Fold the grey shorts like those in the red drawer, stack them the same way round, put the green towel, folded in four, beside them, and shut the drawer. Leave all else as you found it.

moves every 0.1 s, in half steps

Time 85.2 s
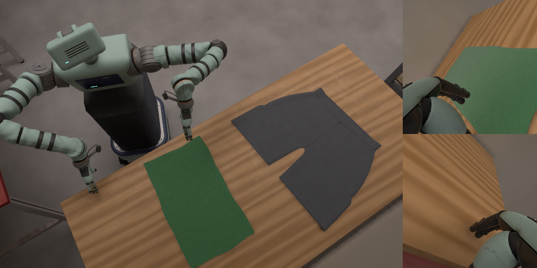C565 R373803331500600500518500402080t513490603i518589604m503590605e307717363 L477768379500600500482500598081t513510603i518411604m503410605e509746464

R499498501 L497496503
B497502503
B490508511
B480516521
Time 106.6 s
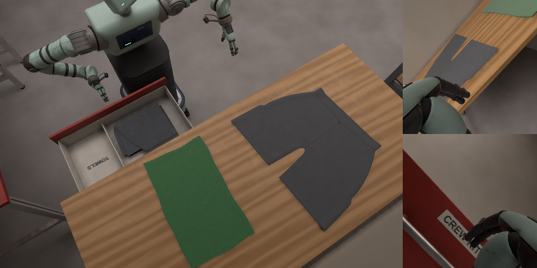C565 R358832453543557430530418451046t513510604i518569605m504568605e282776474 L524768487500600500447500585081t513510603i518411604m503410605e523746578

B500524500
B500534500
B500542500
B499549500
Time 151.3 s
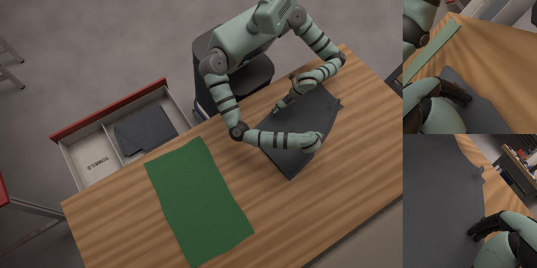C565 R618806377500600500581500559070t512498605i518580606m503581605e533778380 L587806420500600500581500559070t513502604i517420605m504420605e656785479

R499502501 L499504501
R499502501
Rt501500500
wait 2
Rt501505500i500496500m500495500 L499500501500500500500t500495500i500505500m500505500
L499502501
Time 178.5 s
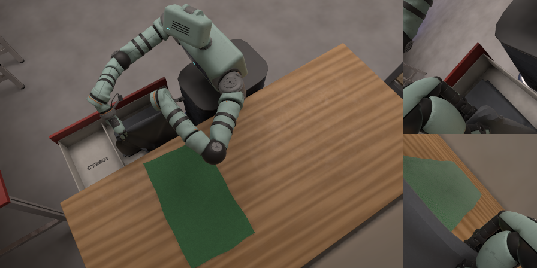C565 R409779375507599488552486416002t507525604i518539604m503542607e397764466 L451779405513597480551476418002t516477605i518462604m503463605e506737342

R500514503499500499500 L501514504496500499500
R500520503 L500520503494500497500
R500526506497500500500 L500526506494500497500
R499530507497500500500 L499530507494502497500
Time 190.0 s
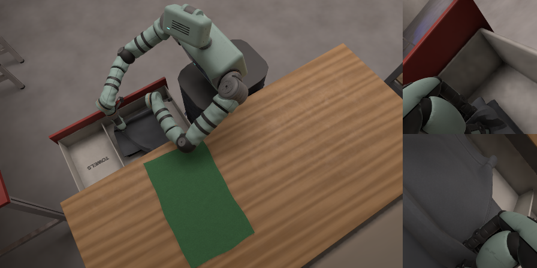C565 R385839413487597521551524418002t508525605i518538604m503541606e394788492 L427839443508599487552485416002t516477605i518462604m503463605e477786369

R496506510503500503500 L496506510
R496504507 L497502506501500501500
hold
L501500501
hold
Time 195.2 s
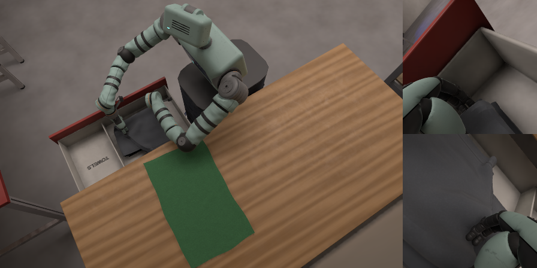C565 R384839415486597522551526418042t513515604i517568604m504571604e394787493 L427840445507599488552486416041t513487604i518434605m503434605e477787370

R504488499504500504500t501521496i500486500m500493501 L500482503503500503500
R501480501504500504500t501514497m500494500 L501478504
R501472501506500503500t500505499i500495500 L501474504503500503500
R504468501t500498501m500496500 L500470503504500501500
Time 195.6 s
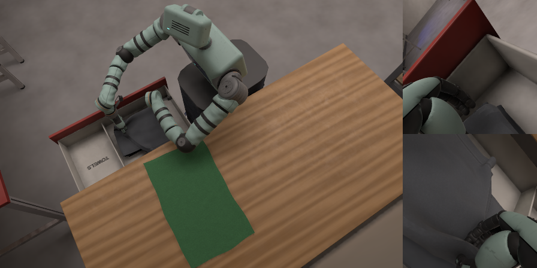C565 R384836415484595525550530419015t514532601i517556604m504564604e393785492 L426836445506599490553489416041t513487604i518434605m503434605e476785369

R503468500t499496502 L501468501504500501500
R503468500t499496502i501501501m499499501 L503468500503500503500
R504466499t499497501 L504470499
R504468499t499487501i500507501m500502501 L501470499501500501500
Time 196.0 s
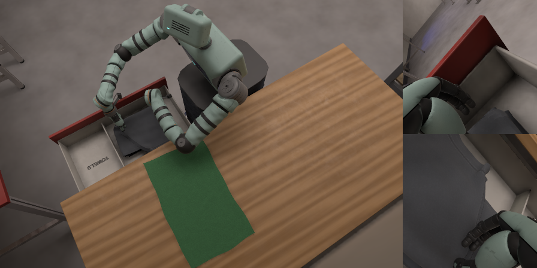C565 R384829414484595526550530419020t513527604i518557605m503562605e391781492 L426829445504600492553491415041t513487604i518434605m503434605e476782367

R503472500t500486501i500509500m500504500 L501472499503500500500
R503476497 L504476499
R503480497 L503482500
R504484499 L503486500
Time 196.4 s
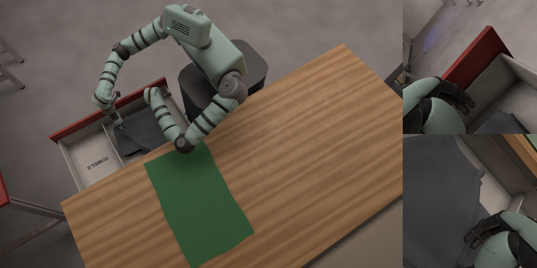C565 R384824414484595526550531419039t513514605i518565605m503566605e390779492 L426824445504600494553492415041t513487604i518434605m503434605e475779366

Rt500499500 L503490500
hold
L503498500501500501500
hold
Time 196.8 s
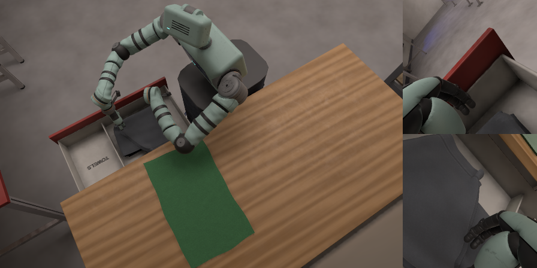C565 R384823414484595526550531419040t513513605i518566605m503566605e390778492 L427823445504600494553493415041t513487604i518434605m503434605e475779366

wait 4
R503496500 L501496501
hold
hold
R500484500499502499500t500498500i500502500m500502500 L501484499500498500500t500502500i500498500m500498500
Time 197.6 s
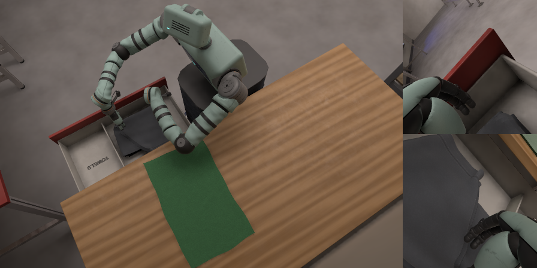C565 R384823414484595526550530419040t513513605i518566605m503566605e390778492 L427823445504600494553493415041t513487604i518434605m503434605e475779366

R500468500496502499500t500495500i500505500m500505500 L501470496501494501500t500505500i500496500m500495500
R496454501494504497500 L499456493501490501500e501484490
R493442501493508496500m500503500 L499444490501488501500
R492436503491508494500 L496438487503484503500
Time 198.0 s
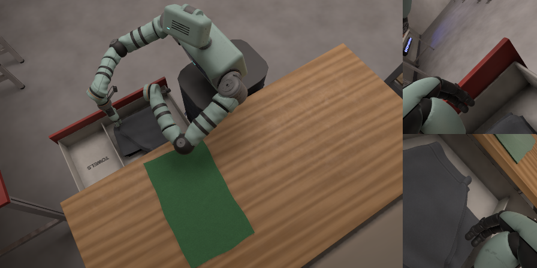C565 R383812414488597522547525415049t513509605i518570605m503571605e388774493 L426813443503600496560495420049t512492604i518430605m503430605e475774364

R487438504491510494500 L493438485503478503500
R483448503491512497500 L490448482501476501500
R480460503491514497500 L490456482501476501500
R477468506493516499500 L487464479501474501500
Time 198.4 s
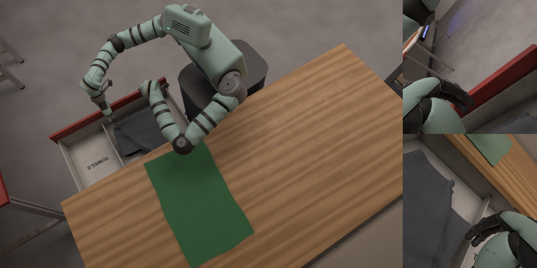C565 R379802414492598516539518410049t513508605i518571605m503571605e386770496 L423802439502600498574497432050t512492604i518430605m503429605e475766360

R475470506493518499500 L483466478501472501500
R469472506493518499500 L480468478501470501500
R466474509496518499500 L479470476499470501500
R466476509496520499500 L477472475499470501500
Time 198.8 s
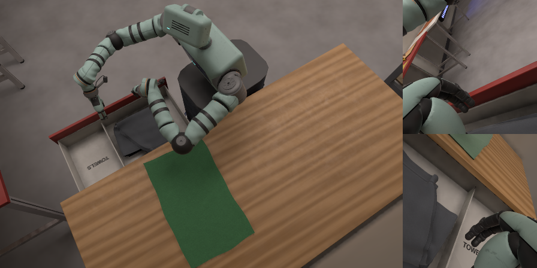C565 R371797416496599513526513404049t513508605i518571605m503571605e385767499 L418796433502600499587498451050t512492604i518430605m503429605e475760359

R463478509494520500500 L474474475500468503500
R463480509494520500500 L473476473501468501500
R463482509496522499500 L473480473501468501500
R462484510497522500500 L473482473500468503500
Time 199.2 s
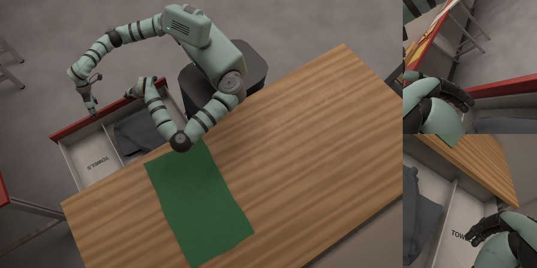C565 R363793417499600510510510401049t513508605i518571605m503571605e384765502 L411791427501600500597499474050t512492604i518430605m503429605e474755359

R465486510497520500500 L473486473499468501500
R468490510496520499500 L473488473499468501500
R468494510496520501500 L474492475499468501500
R470496510496518501500 L473494476501470501500
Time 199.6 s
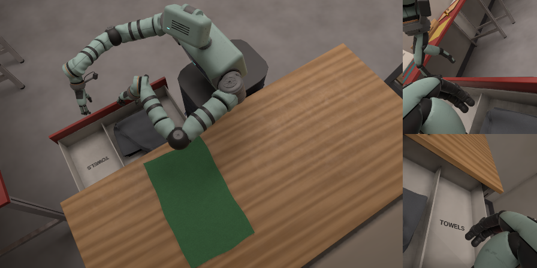C565 R354792419500600507495507400049t513508605i518571605m503571605e384764504 L405790421500600500600500499050t512492604i518430605m503429605e472751361

R473496510497518500500 L473496476501470501500
R473496510497518500500 L474498475499470501500
R473496510497518500500 L474498475499470501500
R476496510497518500500 L473496473499468501500
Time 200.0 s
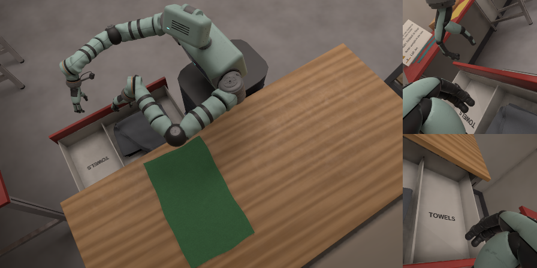C565 R348792422502600505481505402049t513508605i518571605m503571605e384764505 L398790416500600500597500523050t512492604i518430605m503429605e470748363

R476496510497518503500 L471496475499468501500
R476496510497518503500 L473498476500470500500
R477496512497518500500 L471498475500470500500
R476496513499518501500 L471498475499470501500
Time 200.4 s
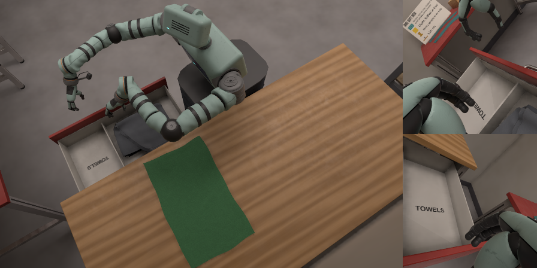C565 R342792424502600502467503406049t513508605i518571605m503571605e384763507 L391790410501600500589499545050t512492604i518430605m503429605e466746367

R477496512499518501500 L471500475499470501500
R479496510499518501500 L470500476500470503500
R479496513497516503500 L469500475500470503500
R479496513497516503500 L470500473499470501500
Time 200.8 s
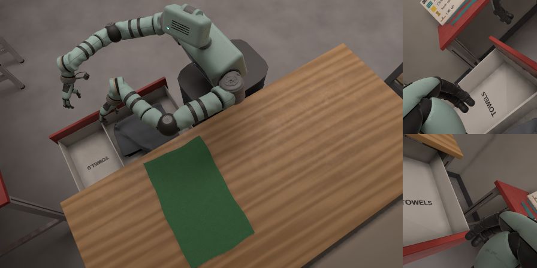C565 R336792427501600500455501411049t513508605i518571605m503571605e384763508 L383791404500600500576500565050t512492604i518430605m503429605e462745373

R479496513500518503500 L470502476500470500500
R483496511500516503500 L473502479500474500500
R487494510499512501500 L479500482499478501500
R493496507500508500500 L484500485499484501500
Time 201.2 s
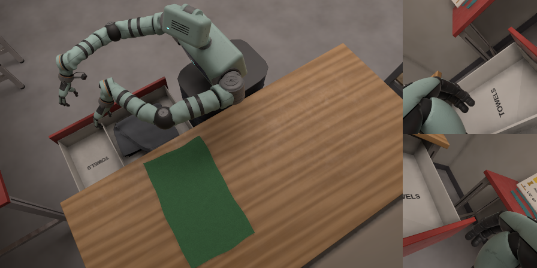C565 R332792429500600500445500416049t513508605i518571605m503571605e384762509 L377792400501600500562499578050t512492604i518430605m503429605e458746381

R496496504500506500500 L491500489499488501500
L497498494
hold
R503496500
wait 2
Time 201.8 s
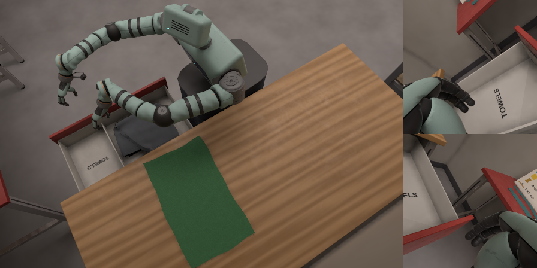C565 R331792430500600500444500417049t513508605i518571605m503571605e384762509 L376792399500600500559500580050t512492604i518430605m503429605e457746383

hold
hold
R506494500
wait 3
B500499504
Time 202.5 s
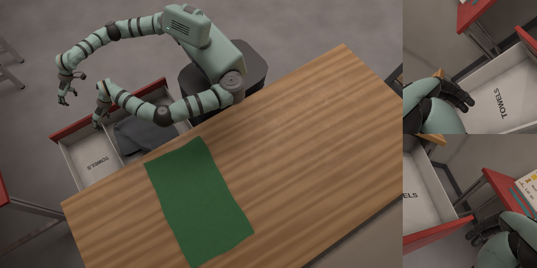C565 R331792430500600500444500417049t513508605i518571605m503571605e384762509 L376792399500600500559500580050t512492604i518430605m503429605e457746383

B498496515
B497492530
R504496501 B496489544
R503496500 B494486556
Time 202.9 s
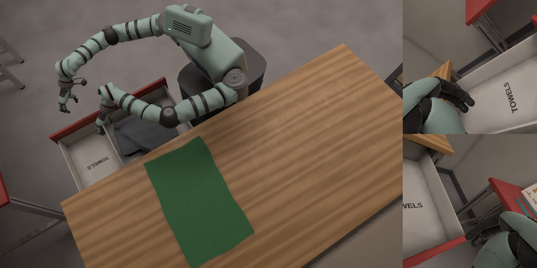C565 R335792417500600500451500413049t513508605i518571605m503571605e380762501 L382792390500600500552500585050t512492604i518430605m503429605e465746381

B493484563
B493483566
B494484566
B494485562
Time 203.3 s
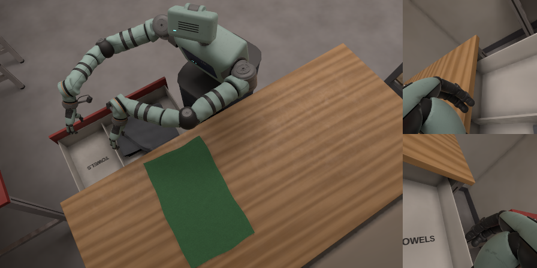C565 R349792390500600500470500405049t513508605i518571605m503571605e377762481 L401792373500600500534500594050t512492604i518430605m503429605e483746380

B495487552
B496490540
B497494525
B499497511
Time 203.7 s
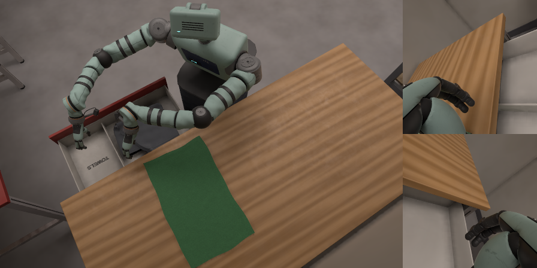C565 R360792374500600500482500402049t513508605i518571605m503571605e376762468 L414792364500600500522500598050t512492604i518430605m503429605e495746382

B500499509
B501499517
B503497529
B504496541
